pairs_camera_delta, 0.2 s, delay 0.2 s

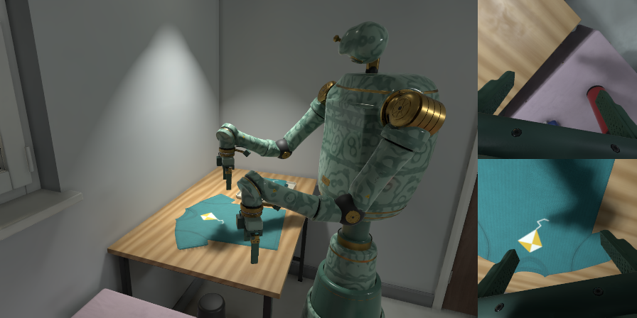R -51 98 1298, -2 95 30, 15 30 -94, 110. L 36 278 942, -2 95 30, 15 30 -94, 110. Base. Camera 704, 2 -95 -30

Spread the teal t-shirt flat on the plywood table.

R: position x=+0 y=+0 z=+0 rotation rx=+0.0 ry=+0.0 rz=+0.1 | L: position x=+0 y=+0 z=+0 | base forward=+7 left=-31 turn_left=+11.4
